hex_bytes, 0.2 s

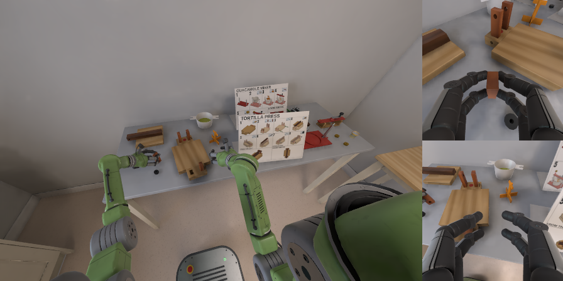R 39 570 437, -30 62 72, 92 0 38, 32, tips 18 -24 146, 18 24 146, -18 24 146, -18 -24 147. L -326 680 494, 43 64 63, 83 0 -56, 11, tips 18 13 145, 18 -14 145, -18 -14 145, -18 13 145. Base. Camera 749, 0 74 68, 100 0 0

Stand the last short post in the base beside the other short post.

800800800800800800BE780080080080080080080080080080080080087C7FE798800800800FFF800800800800800800800800800800800800800800800
